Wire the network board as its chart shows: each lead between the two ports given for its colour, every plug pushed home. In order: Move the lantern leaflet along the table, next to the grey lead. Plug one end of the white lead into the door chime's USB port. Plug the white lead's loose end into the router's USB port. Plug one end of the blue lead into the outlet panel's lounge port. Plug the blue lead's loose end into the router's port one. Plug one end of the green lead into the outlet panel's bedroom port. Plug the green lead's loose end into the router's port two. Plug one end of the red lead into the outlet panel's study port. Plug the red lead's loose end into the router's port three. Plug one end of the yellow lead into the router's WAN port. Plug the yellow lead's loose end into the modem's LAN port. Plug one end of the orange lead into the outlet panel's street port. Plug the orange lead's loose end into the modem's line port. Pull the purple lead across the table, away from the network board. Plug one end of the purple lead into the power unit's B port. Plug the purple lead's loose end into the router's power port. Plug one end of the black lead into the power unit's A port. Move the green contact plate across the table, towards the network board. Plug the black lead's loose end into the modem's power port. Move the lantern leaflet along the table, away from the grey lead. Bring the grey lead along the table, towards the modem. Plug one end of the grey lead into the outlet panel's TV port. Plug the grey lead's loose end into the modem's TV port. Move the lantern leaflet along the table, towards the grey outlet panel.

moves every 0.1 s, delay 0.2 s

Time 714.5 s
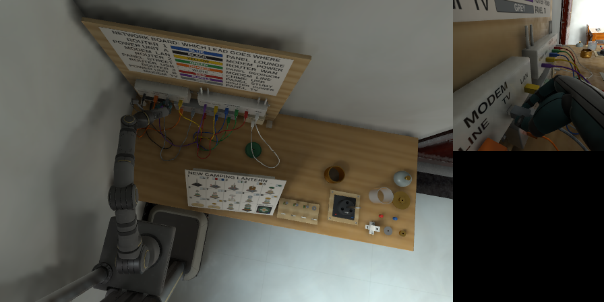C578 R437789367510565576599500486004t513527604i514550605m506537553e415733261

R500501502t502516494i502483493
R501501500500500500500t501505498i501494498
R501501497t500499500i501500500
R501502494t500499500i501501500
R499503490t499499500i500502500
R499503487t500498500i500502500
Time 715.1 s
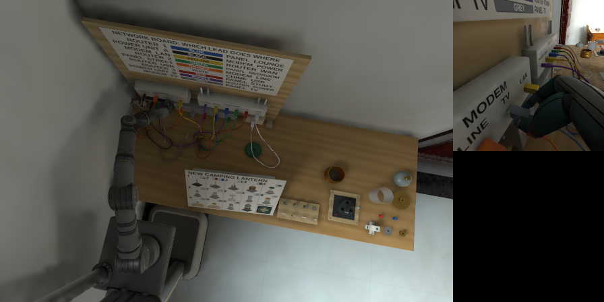C578 R437789367511565576599500486006t513525604i514551605m506537553e415733261

R499502489i500502500
hold
Rt500499500i500502500m500499504
Ri499502500m500500505
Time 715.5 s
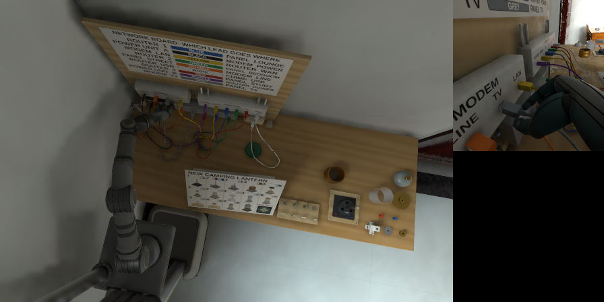C578 R437790363510564576599500486009t513524604i514554605m506537553e415730259

Rm500500505
Rm499500505
Rt500503501i500496500m499500505
hold
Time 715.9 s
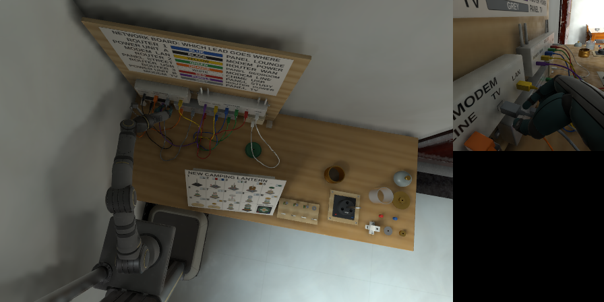C578 R437790363511565576599500486011t513523604i513556605m506537558e415730259

Rt499504500i500495500m500500502
Rt499505500i500495500
Rt499505500i500495500
Rt500504500i501495500
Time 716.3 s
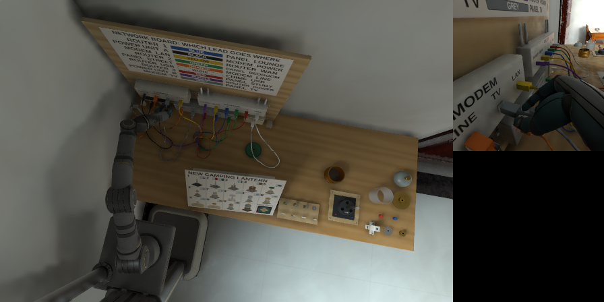C578 R437790363511565576599500486005t513526604i513551605m505537562e415730259

Rt500505500i500499500
Rt501502499i501497499
Rt501508497i501491497m500500499
Rt502513495i503484494m500500497
